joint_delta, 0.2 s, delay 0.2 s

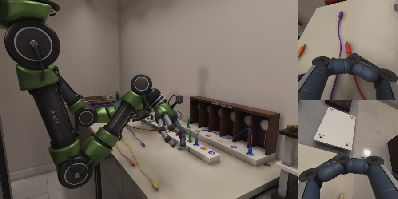R joints 0 6 135 148 102 -57, 445 -389 176, -9 -81 -57, -90 -17 39, 0, tips 0 -11 146, 12 -22 97, -12 24 147. L joints -9 27 78 136 88 -17, 606 311 38, -35 74 -57, 91 13 -39, 0, tips 0 11 146, 12 21 97, -12 -24 147. Torso joints 552. Base. Camera 83 -842 419, 48 86 -19, 87 -49 0

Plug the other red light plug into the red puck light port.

R500500500500500500501t500500500i500500500m500500500 L513487509504488493500t500500500i500500500m500500500 B500500500
